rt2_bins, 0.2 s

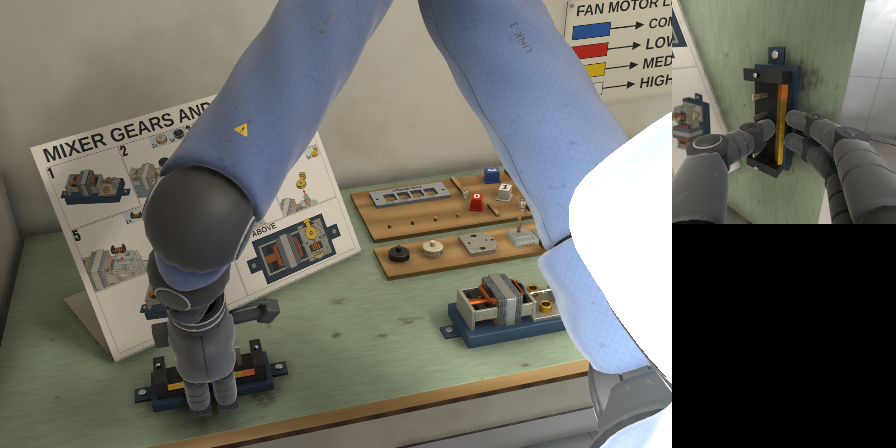R 579 -301 37, 23 -39 -89, -46 76 -45, 11, tips 0 -22 177, 15 11 177, -15 11 177. Base. Camera 184 333 662, 29 -82 -50, -95 -31 -5

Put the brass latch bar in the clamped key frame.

0 129 127 129 132 131 128 234 128 128 128 128 129 128 128 128 128 128 128 128
